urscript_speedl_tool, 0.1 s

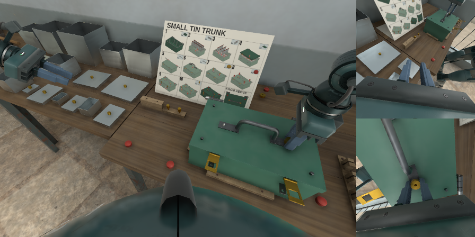R 300 357 241, 0 100 0, 45 0 89, 23. L -351 287 430, 82 57 8, 9 0 -100, 24. Base. Head 0 48. Camera 1285, 0 74 67, 100 0 0

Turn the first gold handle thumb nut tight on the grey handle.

speedl(in_tool([0.000, 0.000, 0.000, 0.04, -0.02, 2.00]), a=5) # right
rq_move(255) # right
speedl(in_tool([0.000, 0.000, 0.000, 0.00, 0.00, 0.00]), a=5) # left
rq_move(200) # left
set_base([0.000, 0.000, 0.00])
set_head([0.00, 0.00])
